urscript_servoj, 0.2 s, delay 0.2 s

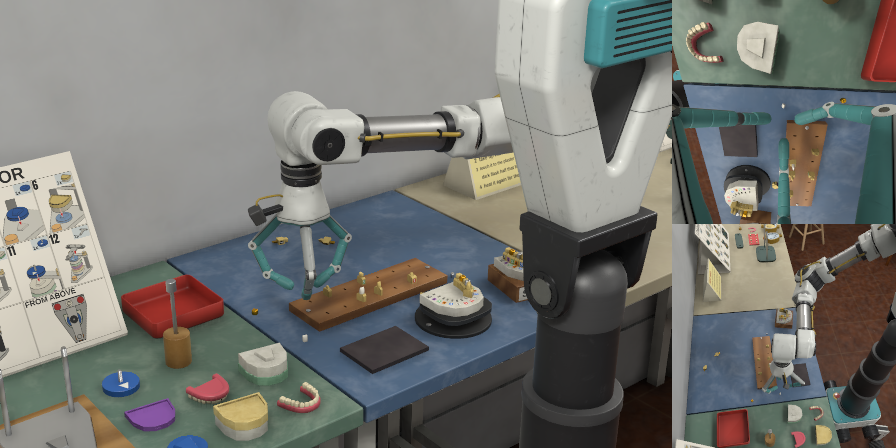R joints 49 12 -78 98 50 -97 106, 471 83 67, 0 0 -100, 90 -45 0, 36, tips 0 -25 168, 20 11 168, -21 12 168. Torso joints 514. Base. Camera -753 878 869, 74 -52 -42, -58 -82 -1
servoj([0.8577, 0.2037, -1.3615, 1.7112, 0.8814, -1.6883, 1.8513])
rq_move(203)
set_thumb([0.000, -0.025, 0.168])
set_index([0.020, 0.011, 0.168])
set_middle([-0.021, 0.012, 0.168])
set_torso([0.514])
set_base([0.000, 0.000, 0.0000])

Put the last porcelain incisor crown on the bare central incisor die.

servoj([0.8246, 0.1886, -1.3234, 1.7048, 0.8486, -1.7158, 2.0220])
rq_move(226)
set_thumb([0.000, -0.016, 0.167])
set_index([0.014, 0.008, 0.168])
set_middle([-0.013, 0.008, 0.167])
set_base([0.000, 0.000, -0.0001])
